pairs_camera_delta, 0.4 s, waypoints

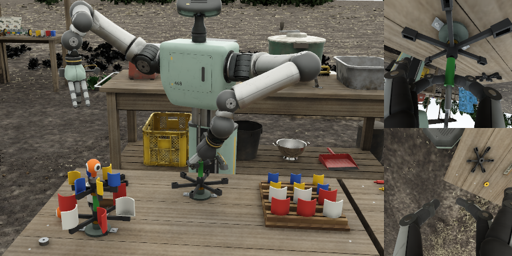R -448 -105 1636, -1 95 33, 41 30 -86, 32, tips 0 -25 145, 23 102 129, 0 24 147, -23 102 129. L 31 134 1492, -27 60 75, -86 20 -48, 11, tips 0 18 129, 23 -78 145, 0 -11 130, -23 -78 145. Base. Camera 1550, 1 -95 -31

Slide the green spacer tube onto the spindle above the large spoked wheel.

R: position x=+0 y=+0 z=+0 grip=-1 thumb thumb_x=+0 thumb_y=+0 thumb_z=+0 index index_x=+0 index_y=+0 index_z=+0 middle middle_x=+0 middle_y=+0 middle_z=+0 ring ring_x=+0 ring_y=+1 ring_z=+0 | L: position x=+0 y=+8 z=+3 rotation rx=+0.1 ry=-0.1 rz=-0.1 grip=-11 thumb thumb_x=+0 thumb_y=-6 thumb_z=-3 index index_x=+0 index_y=+0 index_z=+0 middle middle_x=+0 middle_y=+10 middle_z=-6 ring ring_x=+0 ring_y=+0 ring_z=+0 | base forward=+0 left=+0 turn_left=+0.0
